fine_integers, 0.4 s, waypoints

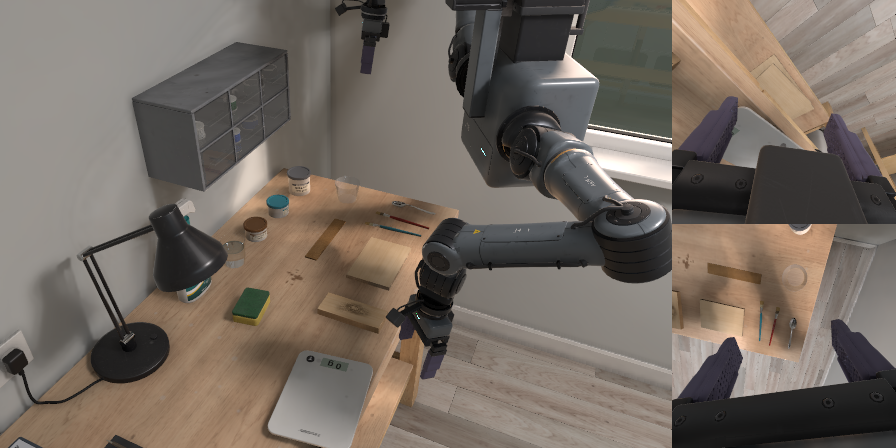R 310 -329 1318, 12 9 -99, -14 -98 -11, 94. L 292 413 990, 14 -1 -99, -24 97 -4, 94. Base. Camera 525 1180 1872, -7 -81 -58, -100 9 0
30968,-32940,131771,-30302,2195,-1755,9400,29196,41297,98987,-3627,29813,-367,9400,0,0,0

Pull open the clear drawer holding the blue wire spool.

30988,-32975,131791,-30306,2194,-1758,9400,34142,31907,103489,-10171,27364,-2493,9400,0,0,0
